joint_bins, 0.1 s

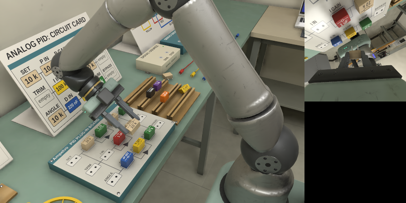R joints -9 31 -4 102 0 98 25, 382 28 104, -77 -9 -63, -19 -91 37, 36. Torso joints 453. Camera 51 510 587, 39 -72 -58, -88 -48 0

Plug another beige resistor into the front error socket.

130 137 141 122 135 132 119 0 128
